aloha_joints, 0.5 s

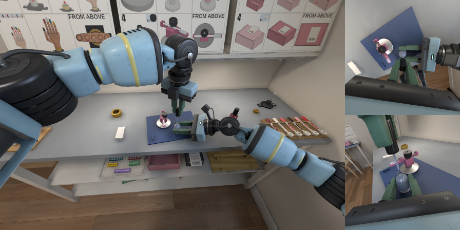R joints 85 40 -65 97 -70 30 -52, 573 -31 811, 27 92 -30, 96 -28 1, 32. L joints 135 1 -94 65 -78 92 31, 572 -32 911, 0 0 -100, -54 -84 0, 16. Torso joints 305. Base. Head -1 43. Camera 227 -2 1210, 73 -2 -68, -3 -100 0
[2.361, 0.020, -1.639, 1.126, -1.362, 1.600, 0.535, 0.15, 1.481, 0.690, -1.130, 1.698, -1.225, 0.520, -0.910, 0.29, 0.305, 0.000, 0.000, 0.000, -0.026, 0.752]

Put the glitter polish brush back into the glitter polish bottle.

[2.331, 0.027, -1.655, 1.143, -1.382, 1.571, 0.541, 0.07, 1.483, 0.689, -1.139, 1.693, -1.231, 0.526, -0.903, 0.19, 0.304, 0.000, 0.000, 0.000, -0.027, 0.749]
